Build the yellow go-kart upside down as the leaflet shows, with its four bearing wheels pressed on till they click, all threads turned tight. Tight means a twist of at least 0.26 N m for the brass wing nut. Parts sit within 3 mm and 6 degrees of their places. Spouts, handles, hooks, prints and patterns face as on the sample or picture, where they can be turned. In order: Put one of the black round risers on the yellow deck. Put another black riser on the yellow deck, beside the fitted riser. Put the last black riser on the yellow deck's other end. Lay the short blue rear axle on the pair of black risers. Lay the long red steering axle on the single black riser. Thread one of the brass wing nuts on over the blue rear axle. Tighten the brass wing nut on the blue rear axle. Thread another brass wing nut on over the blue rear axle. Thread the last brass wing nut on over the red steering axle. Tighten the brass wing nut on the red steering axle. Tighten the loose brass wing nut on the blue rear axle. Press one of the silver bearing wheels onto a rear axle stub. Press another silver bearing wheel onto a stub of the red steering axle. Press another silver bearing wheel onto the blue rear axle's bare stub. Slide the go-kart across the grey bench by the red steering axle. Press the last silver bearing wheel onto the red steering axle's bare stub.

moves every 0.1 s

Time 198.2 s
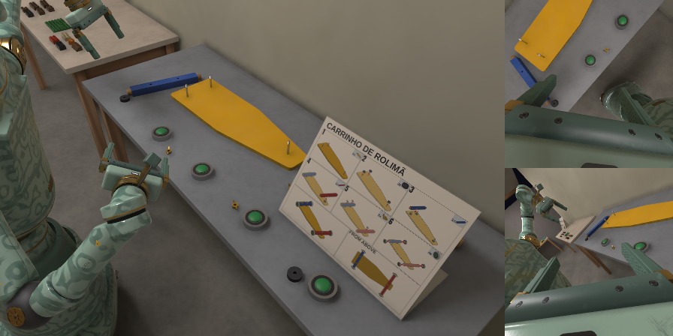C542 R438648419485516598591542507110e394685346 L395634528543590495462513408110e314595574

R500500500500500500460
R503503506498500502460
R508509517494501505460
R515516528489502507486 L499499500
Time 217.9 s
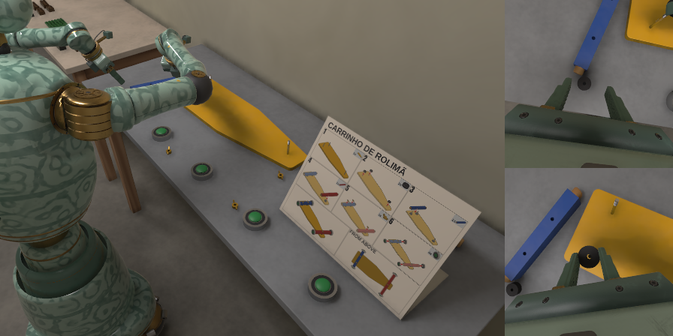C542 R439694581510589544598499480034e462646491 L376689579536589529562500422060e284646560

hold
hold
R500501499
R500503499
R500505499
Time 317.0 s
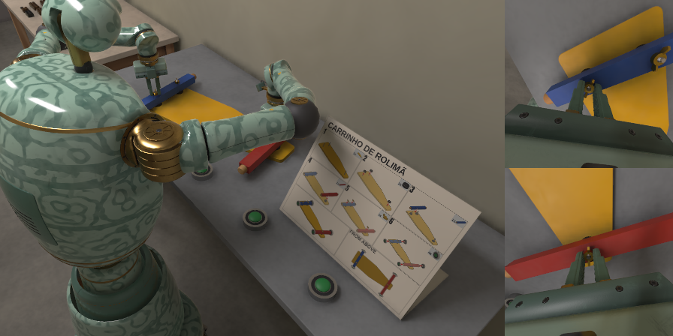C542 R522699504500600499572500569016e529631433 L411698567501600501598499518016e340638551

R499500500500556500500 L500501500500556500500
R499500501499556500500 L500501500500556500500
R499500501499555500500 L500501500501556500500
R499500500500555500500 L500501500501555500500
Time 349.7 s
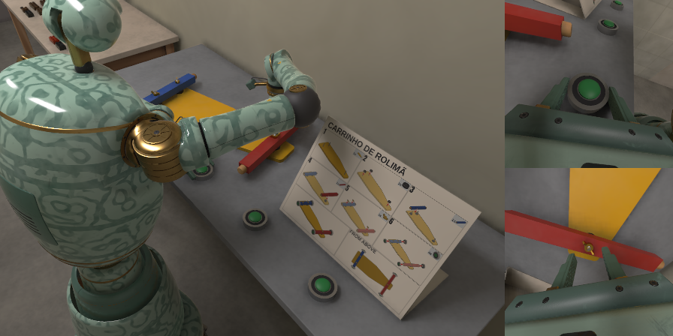C542 R521692504500600499510501600045e529624434 L465711474565550443434500425068e368674542

hold
hold
hold
hold
R492499500501504500517 L499488501500500501500
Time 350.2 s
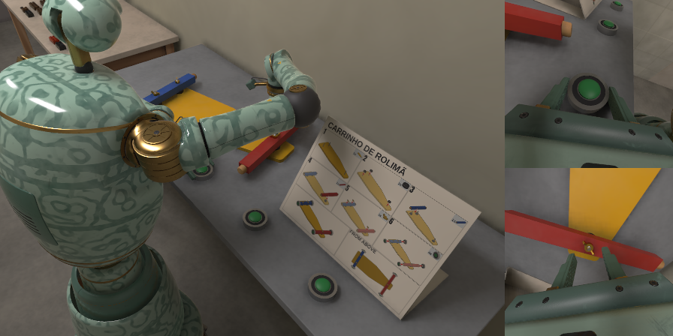C542 R521692504500600499511501599045e529624434 L465711474565550443434500425068e367674542

R482499500502509500500 L499477504499499502500
R474499499503513500500 L496474515495495508500
R469499499504516501500 L492478528490491514500
R465499500504518502500 L489484541485488520500
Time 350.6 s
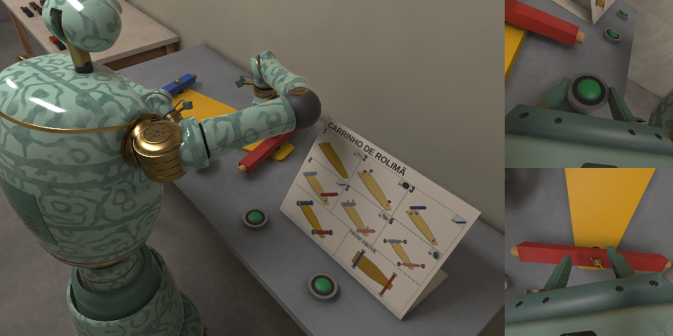C542 R510691504500600504531496595062e529625433 L463701483563554444443482420068e365667546

R463499500504519502500 L488488549483485524500
R462499500504519502500 L487490552483482525500
R462499500504519502500 L487490552483481526500
R462499500504519503500 L487490553484481526500
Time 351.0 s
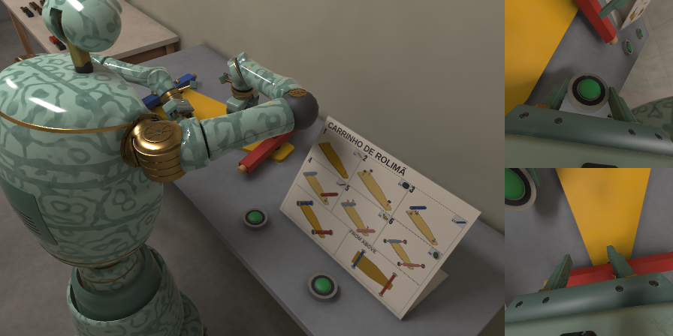C542 R493691504499599511557492582062e528627435 L457697505555562444479445419068e356659550

R463500500504519503500 L487490554485480525500
R463499500504519503500 L487490554485479525500
R462499499504519503500 L487491553486479526500e497478506
R462499499504519504500 L487491553487478526500e501476506
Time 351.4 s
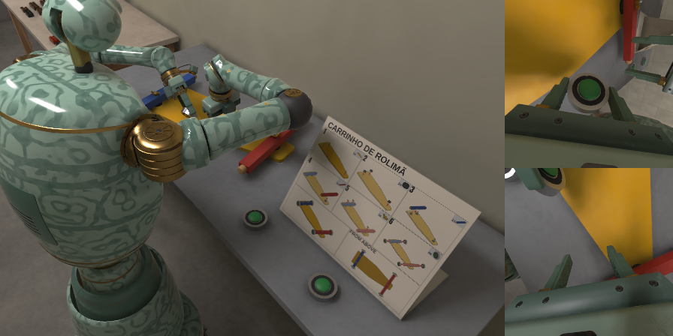C542 R477691504499599517578490562062e526630440 L451693528548569446526430434068e353650552

R463499500504519505500 L487490554488477525500e502480504
R463499500504519505500 L486490554489476525500e504483503
R462499500504519504500 L486490554489475525500e509482504
R462499500504519505500 L487491554490475524500
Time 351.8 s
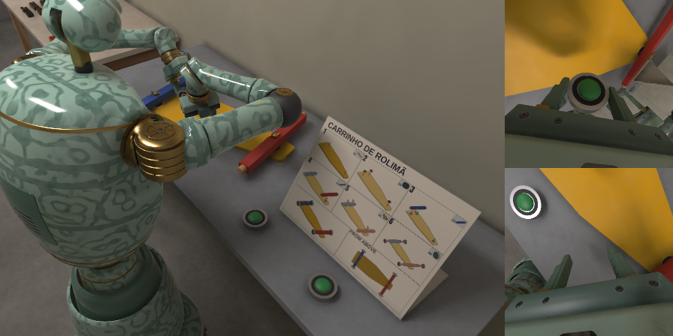C542 R461691505499597523593493537062e521634448 L445689551540576448570438464068e355642554

R464499500503518505500 L488491554491475523500
R468499499503516505500 L487490552492474523500
R472499499503514504500 L488491548493475521500
R479499499502511503500 L490493538495481517500
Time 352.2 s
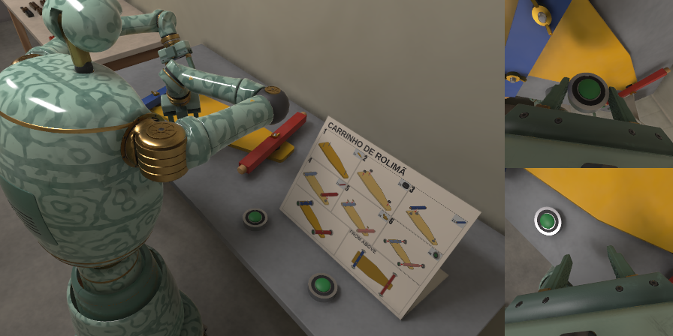C542 R448690505498596528599498515062e514638456 L440685572534581452592461500068e363635554

R485499500502507503500 L493495527497486512500
L497496514499492506500
R497500499 L499498504
R499500499500500500500
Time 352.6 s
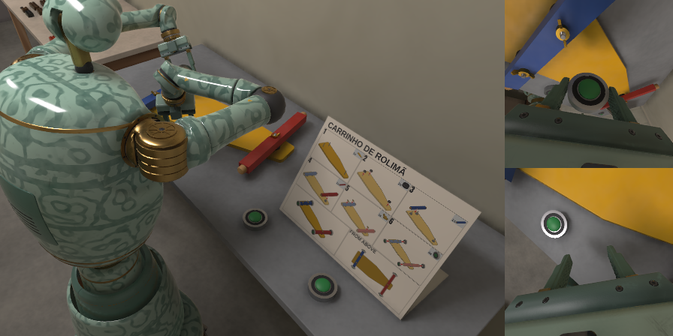C542 R445690505497596529599499510062e512639458 L439684577532583454595469509068e367633554

hold
hold
hold
R500499499 B500501499
B499505496
